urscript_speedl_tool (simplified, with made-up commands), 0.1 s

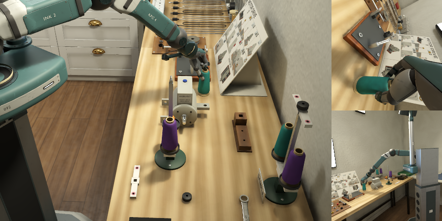R 155 757 1255, 40 90 -18, 41 0 91, 22, tips 15 21 125, 15 73 125, 6 43 74. Base. Camera 848, 0 60 80, 100 0 0

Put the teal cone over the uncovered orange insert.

speedl(in_tool([0.000, 0.000, 0.000, 0.00, 0.00, 0.00]), a=5)
rq_move(208)
set_thumb([0.000, -0.032, 0.001])
set_index([0.000, 0.023, 0.001])
set_middle([0.000, 0.000, 0.000])
set_base([0.000, 0.000, 0.00])
